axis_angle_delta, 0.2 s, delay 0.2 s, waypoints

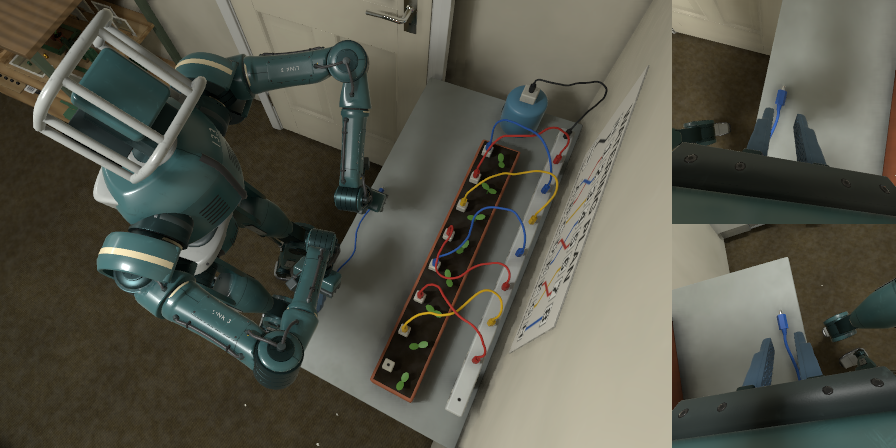R 313 -160 872, -13 -48 -87, -96 28 -1, 26. L 412 165 873, 14 49 -86, 96 -27 0, 26. Base. Camera 575 -380 2026, -20 35 -92, 97 21 -13

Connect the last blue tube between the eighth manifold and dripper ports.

right position: -0.5 -2.3 -4.0; rotation: 0.81 -0.58 0.04 0.5
left position: 0.2 2.4 -4.2; rotation: -0.78 -0.40 0.48 0.8
base: 0.0 0.0 0.0
